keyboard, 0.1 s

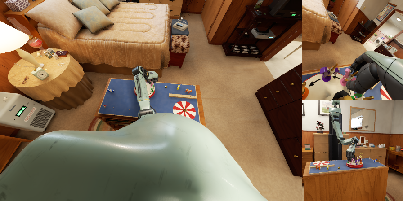R 12 768 628, 7 100 1, 81 -6 59, 27, tips 19 33 149, 30 78 150, 8 79 150, -14 48 79. Base. Head 21 62. Camera 1636, 0 88 48, 100 0 0

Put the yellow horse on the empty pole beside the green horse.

> r7
